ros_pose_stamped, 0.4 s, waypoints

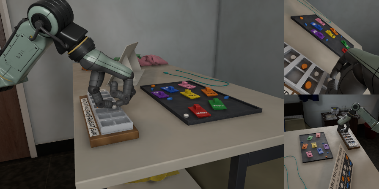R 485 -223 38, 0 0 -100, 99 13 0, 0, tips 22 41 129, 25 68 131, 8 54 76, -13 52 68. Base. Camera 448 -745 230, 20 94 -29, 98 -22 -3
pose: {position: {x: 0.4854, y: -0.2234, z: 0.0381}, orientation: {x: 0.660, y: 0.751, z: 0.002, w: 0.001}}
gripper: {position: 0.0001}
thumb: {thumb_x: 0.0217, thumb_y: 0.0415, thumb_z: 0.1288}
index: {index_x: 0.0246, index_y: 0.0677, index_z: 0.1310}
middle: {middle_x: 0.0084, middle_y: 0.0537, middle_z: 0.0760}
ring: {ring_x: -0.0134, ring_y: 0.0520, ring_z: 0.0679}
base: {forward: 0.0000, left: 0.0000, turn_left: 0.000}

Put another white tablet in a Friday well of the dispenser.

pose: {position: {x: 0.4859, y: -0.2244, z: 0.0356}, orientation: {x: 0.666, y: 0.746, z: 0.001, w: 0.000}}
gripper: {position: 0.0000}
thumb: {thumb_x: 0.0213, thumb_y: 0.0410, thumb_z: 0.1289}
middle: {middle_x: 0.0084, middle_y: 0.0537, middle_z: 0.0759}
ring: {ring_x: -0.0134, ring_y: 0.0521, ring_z: 0.0679}
base: {forward: 0.0000, left: 0.0000, turn_left: -0.001}
